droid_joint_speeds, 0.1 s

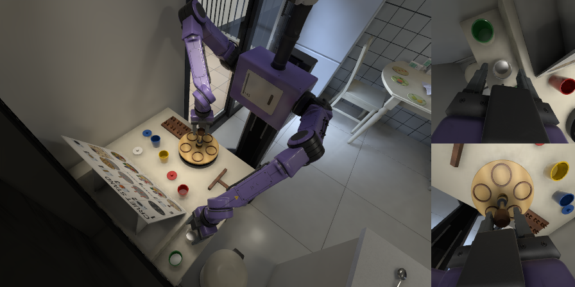R joints 139 22 44 117 -34 -66 31, 415 -87 168, 0 0 -100, 77 -64 0, 45. L joints 107 16 33 55 -24 -47 2, 718 208 82, 34 -16 -93, -42 -91 0, 65. Torso joints 717. Base. Camera 874 325 885, -51 -35 -79, -69 71 14

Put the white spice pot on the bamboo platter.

[0.01, -0.01, 0.00, 0.03, -0.01, 0.01, 0.01, 0.95, 0.00, 0.00, 0.00, 0.00, 0.00, 0.00, 0.00, 0.31, 0.000, 0.000, 0.000, 0.00]
